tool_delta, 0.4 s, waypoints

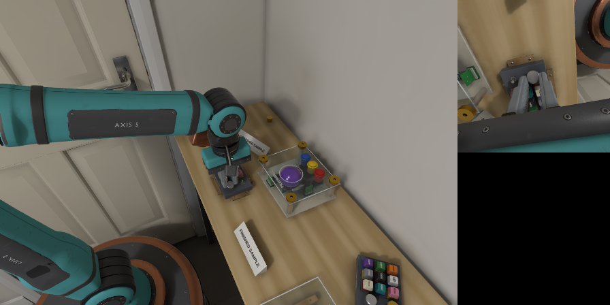R -39 579 478, 0 100 0, -93 0 -37, 18. Camera 632, -5 70 71, 100 7 0

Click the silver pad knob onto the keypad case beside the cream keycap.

R500501516500500500488
